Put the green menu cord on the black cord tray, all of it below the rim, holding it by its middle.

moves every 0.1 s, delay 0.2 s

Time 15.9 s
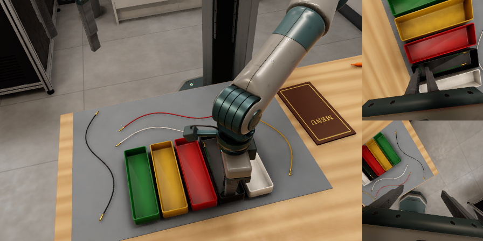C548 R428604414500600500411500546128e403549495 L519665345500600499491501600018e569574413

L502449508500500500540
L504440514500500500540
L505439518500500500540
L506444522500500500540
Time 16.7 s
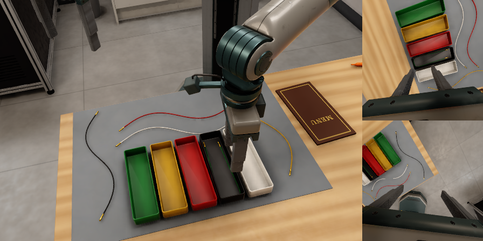C548 R428604415500600500411500546128e403549495 L521637352500600498491502600070e580556415

L500498502500500500530
hold
hold
hold
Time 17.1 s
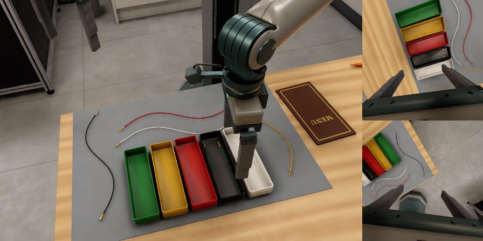C548 R427604414500600500411500546128e403549495 L521636352499600499491501600128e581555415

hold
hold
hold
hold
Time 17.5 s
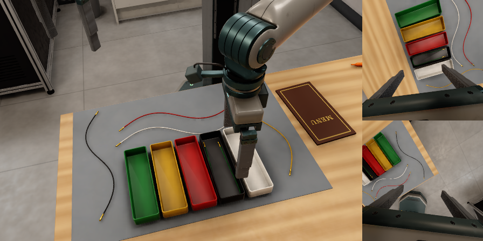C548 R428604414500600500411500546128e403549495 L522636352499600499491501600128e581555415

L499499502
hold
hold
hold
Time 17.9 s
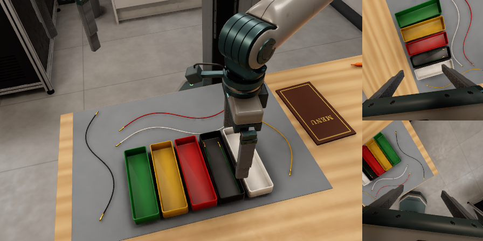C548 R428604414500600500411500546128e403549495 L521636352499600499491501600128e581555415

hold
hold
hold
hold
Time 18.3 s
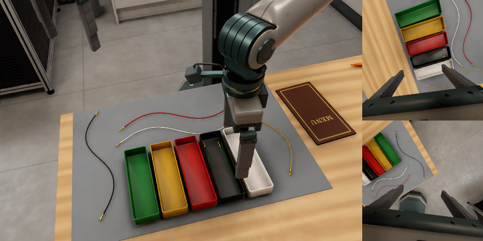C548 R428604414500600500411500546128e403549495 L521636352499600499491501600128e581555415

done
